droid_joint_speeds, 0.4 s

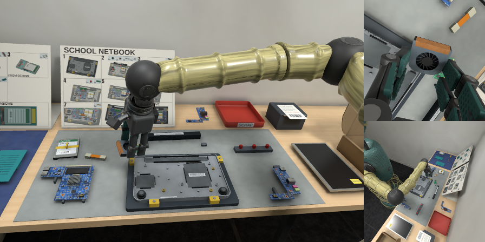R joints 101 25 81 109 -98 -77 -10, 709 76 101, 29 7 -96, 95 9 29, 49. Torso joints 543. Camera 135 186 540, 78 -35 -52, -36 -93 8

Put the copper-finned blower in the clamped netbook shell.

[0.04, -0.19, -0.11, -0.10, 0.58, -0.60, 0.61, 0.64, 0.005]
